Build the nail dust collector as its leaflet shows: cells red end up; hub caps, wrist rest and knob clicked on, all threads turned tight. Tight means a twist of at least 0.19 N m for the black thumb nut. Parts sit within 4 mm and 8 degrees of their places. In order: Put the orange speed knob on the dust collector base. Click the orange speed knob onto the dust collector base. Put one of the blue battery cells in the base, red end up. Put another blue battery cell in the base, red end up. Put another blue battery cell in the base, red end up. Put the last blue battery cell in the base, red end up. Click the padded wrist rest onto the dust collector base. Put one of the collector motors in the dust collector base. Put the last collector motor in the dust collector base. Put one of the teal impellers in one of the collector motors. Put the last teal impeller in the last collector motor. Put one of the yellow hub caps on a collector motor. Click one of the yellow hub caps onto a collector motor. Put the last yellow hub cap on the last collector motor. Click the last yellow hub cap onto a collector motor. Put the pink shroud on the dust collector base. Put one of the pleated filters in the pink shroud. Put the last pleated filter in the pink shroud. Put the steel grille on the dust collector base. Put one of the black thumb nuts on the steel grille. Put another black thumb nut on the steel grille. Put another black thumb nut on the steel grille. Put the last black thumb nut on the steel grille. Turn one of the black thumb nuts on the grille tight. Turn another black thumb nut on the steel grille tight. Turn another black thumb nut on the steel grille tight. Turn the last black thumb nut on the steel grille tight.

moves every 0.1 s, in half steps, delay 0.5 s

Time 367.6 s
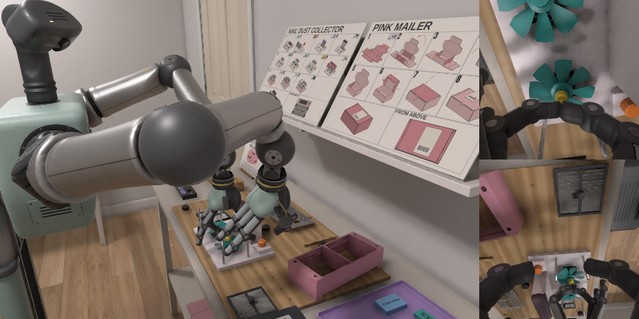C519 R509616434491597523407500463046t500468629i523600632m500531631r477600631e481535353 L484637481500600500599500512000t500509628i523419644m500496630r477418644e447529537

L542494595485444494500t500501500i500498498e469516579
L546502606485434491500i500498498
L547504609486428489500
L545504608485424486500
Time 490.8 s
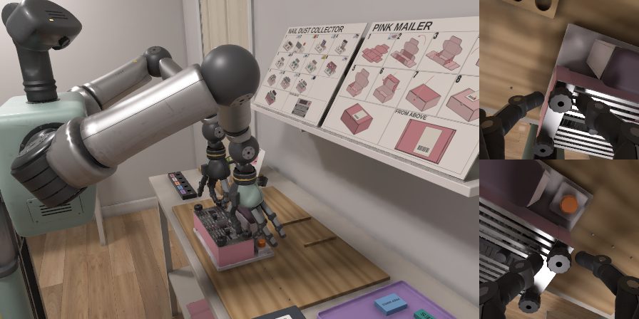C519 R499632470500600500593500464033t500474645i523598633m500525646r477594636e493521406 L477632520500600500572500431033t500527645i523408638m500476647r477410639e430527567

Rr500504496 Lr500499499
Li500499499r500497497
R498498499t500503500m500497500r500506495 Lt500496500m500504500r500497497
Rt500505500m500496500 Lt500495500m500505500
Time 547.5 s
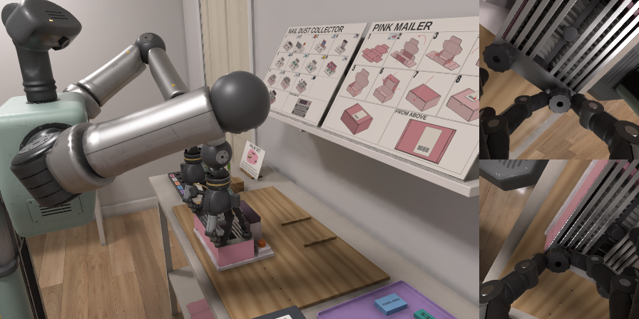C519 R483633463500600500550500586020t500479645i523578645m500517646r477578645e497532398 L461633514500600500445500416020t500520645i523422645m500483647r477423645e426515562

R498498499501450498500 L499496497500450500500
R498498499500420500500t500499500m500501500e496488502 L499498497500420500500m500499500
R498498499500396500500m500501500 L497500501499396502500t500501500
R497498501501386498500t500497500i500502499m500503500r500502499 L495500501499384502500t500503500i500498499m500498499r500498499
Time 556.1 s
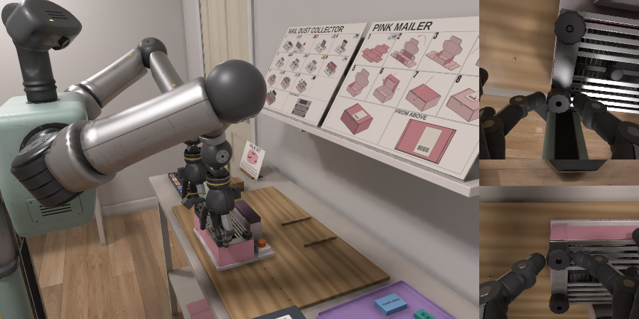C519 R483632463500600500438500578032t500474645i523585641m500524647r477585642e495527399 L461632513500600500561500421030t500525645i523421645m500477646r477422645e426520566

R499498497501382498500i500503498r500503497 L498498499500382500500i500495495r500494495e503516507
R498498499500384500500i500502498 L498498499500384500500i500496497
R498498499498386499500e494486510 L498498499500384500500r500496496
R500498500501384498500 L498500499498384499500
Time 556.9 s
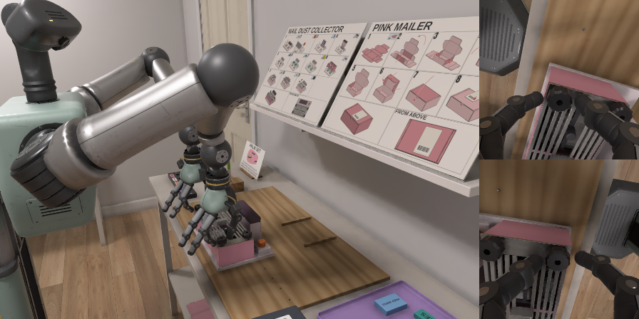C519 R482632463500600500433500426033t500474645i523601630m500524647r477602629e493521401 L461632513500600500568500573033t500526645i523398629m500475646r477401632e427527570

R500500500501384498500e502504501 L500498500500382500500r500498498
R500498500501384498500 L499498502498384499500r500495495e499510506
R498498499501386498500 L500498500498386499500e498494499
R497498501499392497500 L497498501500392500500
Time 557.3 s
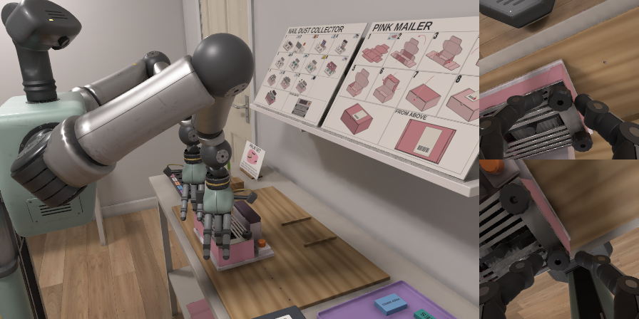C519 R483632463500600500514500401033t500474645i523602629m500524647r477602629e491517402 L461632513500600500488500599033t500526645i523397629m500475646r477402633e427531571

R498498499498430499500 L497498501500432500500
R498498499500474500500 L498500499500474500500
hold
hold
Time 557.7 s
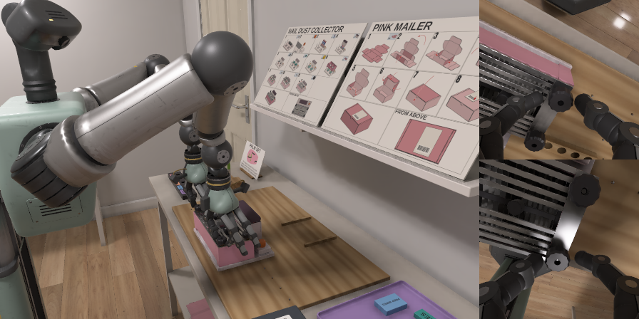C519 R483632463500600500584500446033t500474645i523602629m500524647r477602629e491516402 L462632513500600500416500555033t500526645i523397629m500475646r477403634e427531572

hold
hold
R498500499 L497498501
hold
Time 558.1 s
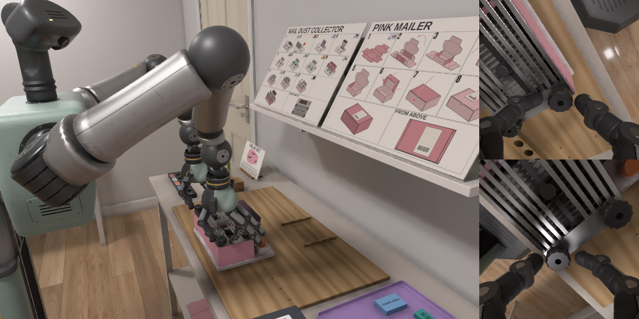C519 R483632463500600500597500475033t500474645i523602629m500524647r477602629e490515403 L462632513500600500404500526033t500526645i523397629m500475646r477402633e428532572

R497500501
hold
hold
hold
Rt500504500m500495500 Lt500496500m500503500
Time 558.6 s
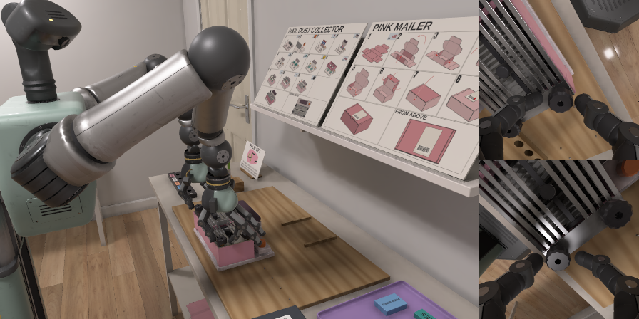C519 R483632463500600500597500475033t500474645i523602629m500524647r477602629e490515403 L462632513500600500404500527033t500526645i523397629m500475646r477402633e427532572

Rt500506500m500494500 Lt500495500m500505500
R498498499500502500500 L498498499500502500500t500495500
Rt500506500m500494500 Lt500495500m500505500
R498498499500502500500t500501499m500498499 L498498499500504500500t500500499m500505500
R498500499500506500500t500505498i500499501m500492497r500499501 L498500499500506500500t500501500e499494497
R498500499500514500500t500509497i500497503m500486495r500497503 L498500499500514500500t500498500m500501500
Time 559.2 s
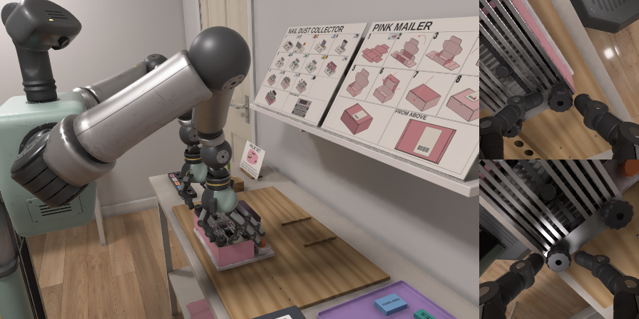C519 R483632463500600500597500475028t500476645i523602629m500521647r477602629e490515403 L462632513500600500404500527029t500524645i523397629m500477646r477402633e427532572

R498498499500526500500t500512496i500494505m500483493r500495504 L498498499500526500500t500493499i500502501m500506498r500496497
R498498499500550500500i500494505r500494505 L498498499501550498500t500488497i500505504m500512496r500499500
R498498499500574500500i500494505m500483494r500494505 L498498499501574498500t500487496i500506505m500515494r500504503
R498498499500594500500i500494505m500484494r500494505 L498498499500594500500i500506505m500515494r500507506e499486495
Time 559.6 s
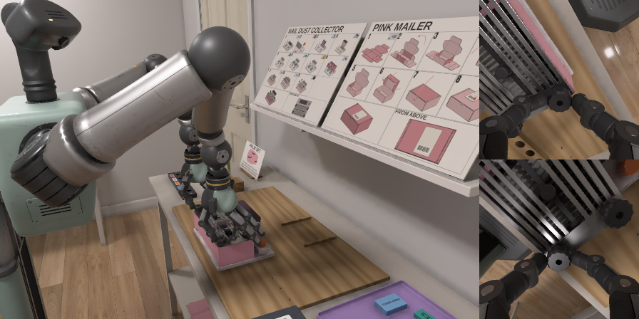C519 R483632463500600500596500472023t500478645i523602629m500519647r477602629e490516403 L462632513500600500405500530023t500522645i523397629m500482647r477402633e427531571

R498498499500604500500i500493505r500493505 L499498497500604500500t500488496i500506505m500516494r500507506
R498498499500612500500i500493504r500493504e507512497 L499498497500612500500i500506505r500505503
R498498499499610502500i500493504r500493504 L499498497500610500500i500507505
R498498499499612502500i500493504r500493504 L498498499500610500500e500480488
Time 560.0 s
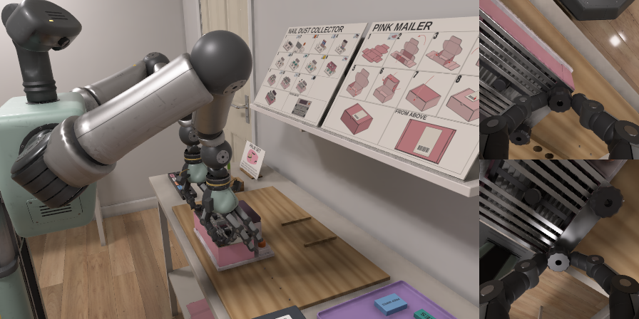C519 R483632463500600500580500440020t500479645i523596634m500518646r477597634e491518402 L461632513500600500421500562020t500520645i523401632m500482646r477402633e427530571

R498498499500612500500i500493504r500493504 L498498499500612500500
R498498499500612500500i500493504r500494503e507512497 L498498499501614498500i500504502r500497498
R498498499500612500500i500494503r500494503 L499498497501612498500i500504502
R498498499500612500500i500495502r500495503 L498498499502612501500i500505503
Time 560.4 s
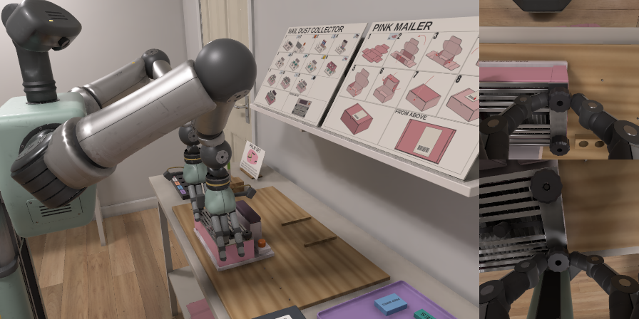C519 R483632463500600500513500401020t500479645i523588640m500517646r477589639e493521401 L461632513500600500489500599020t500520645i523408638m500483646r477412641e427527570

R498498499500612500500e505514496 L498498499502612501500i500505503e501484487
R498498499500614500500 L499498497500612500500
R498496499500610500500 L498498499501610498500
R498498499500610500500e505512496 L498498499501610498500e500482488
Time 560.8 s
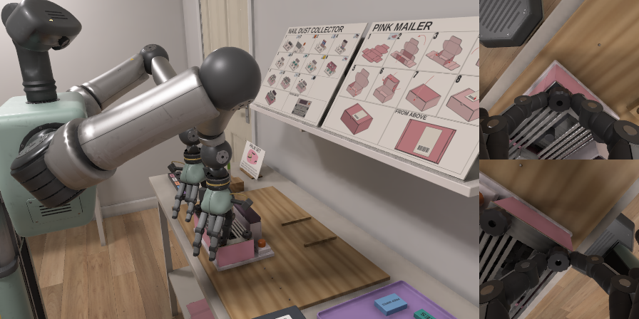C519 R482632463500600500435500424020t500479645i523581644m500517646r477582643e494524400 L461632513500600500566500575020t500520645i523414641m500482646r477415643e426523568

R498498499502610501500 L498498499500610500500
R498496499500612500500 L498496499500612500500
R498498499499614502500e505512499 L498498499500614500500e499482486
R498498499499612502500 L498498499501612498500
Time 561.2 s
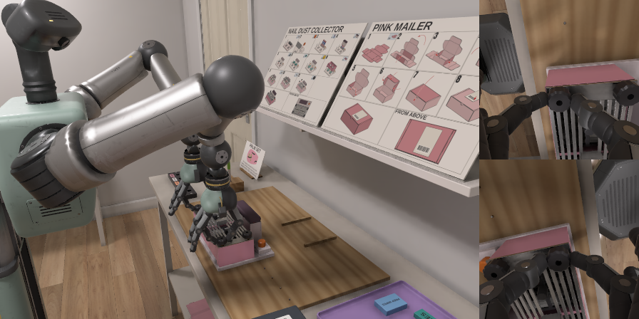C519 R482632463500600500400500497020t500480645i523577645m500518646r477578645e496527399 L461632513500600500600500501020t500520645i523418644m500482647r477415642e426520566

R498496499500612500500 L498496499501612498500
R498498499500610500500e504512498 L498498499500610500500e502498497
R498498499500610500500 L500498500502610501500e502506504
R498496499500612500500 L500496500500612500500
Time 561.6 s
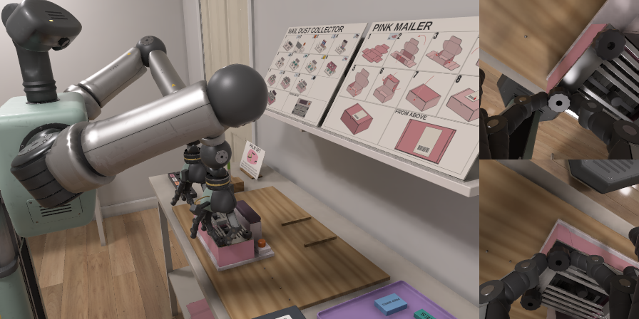C519 R483633463500600500431500572020t500480645i523577645m500518647r477578645e497530398 L461633513500600500568500427020t500520645i523419644m500482647r477415642e426516563

R498496499502604501500 L500498500500604500500
R498498499502564501500e501504498 L500498500501564498500
R498496499500522500500 L498496499501522498500
L498498499500504500500
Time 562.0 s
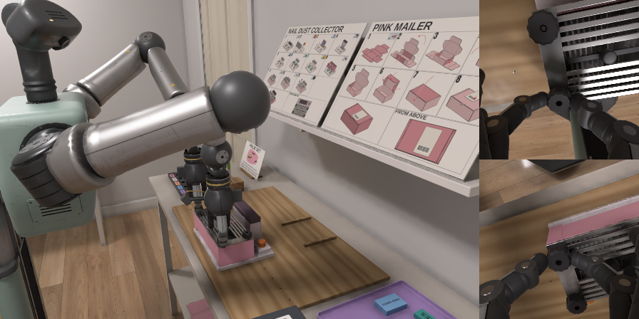C519 R483633463500600500507500600020t500480645i523577645m500518647r477578645e497532398 L461632513500600500492500400020t500520645i523419644m500482647r477414642e426515562

L500498500
R498496499500500500500
Rt500508497m500488496 Lt500491497m500513495r500498499
R497498501500498500500t500503499m500496499 L498496499500496500500t500497499m500504499r500499500
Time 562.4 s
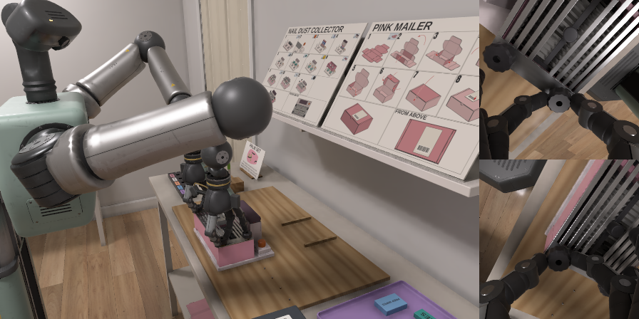C519 R483632463500600500553500585020t500480645i523577645m500518647r477578645e498534397 L461632513500600500445500416020t500520645i523419644m500482647r477414642e426513561

R497498501500492500500t500499500m500501500 L498496499500490500500t500501500m500499500
R498496499500472500500 L498498499498472499500
R498496499501450498500t500499500 L498498499498450499500t500501500
R497498501501422498500t500499500m500500499 L497498501500422500500t500501500m500500499e501510505
R497500501500396500500t500497500m500502500 L497498501500396500500t500503500i500497499m500498500r500497498
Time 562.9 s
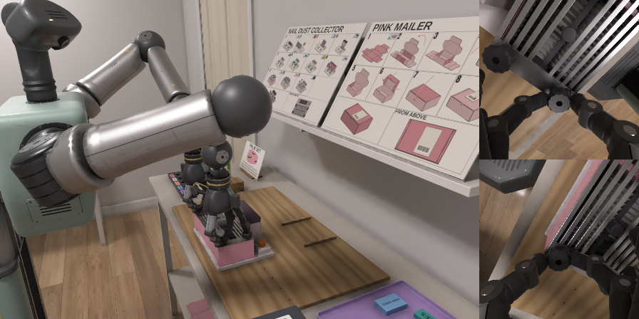C519 R483632463500600500553500585021t500480645i523577645m500518647r477578645e498534397 L461632513500600500445500416020t500520645i523419644m500482647r477414642e426514561

R496500500500386500500t500495500i500508496m500505500r500508496e496486507 L496500500500386500500t500506499i500491495m500494499r500493495
R497498501501384498500i500514492r500514492 L496500500500384500500t500505500i500489493m500495500r500487491
R498498499499382497500t500498500i500514492r500519488 L498498499500384500500t500503500m500497500r500490493e504516509
R497500498499384497500i500516490r500516489 L498500499500384500500t500501500i500489491r500486489
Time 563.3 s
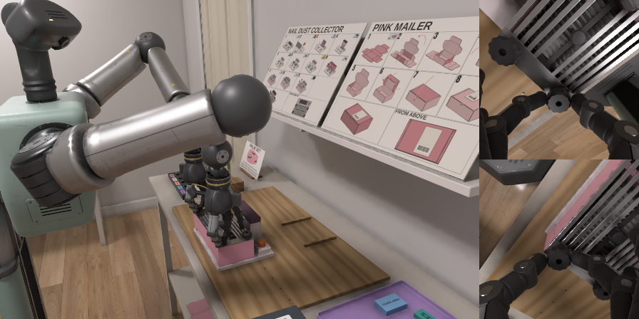C519 R483632463500600500528500596024t500478645i523577645m500520647r477578645e498533397 L461632513500600499470499404024t500522645i523419644m500480647r477415643e426515562

R498498499500386500500i500513491r500512491e495486504 L498498499500384500500i500488491r500491493
R498498499500382500500i500510493 L497498498500382500500
R498498499501384498500r500504497 L497498498498384499500i500493494r500494494e502516508
R497498498501384498500i500503498r500502498 L498500499498384499500i500494494r500497497
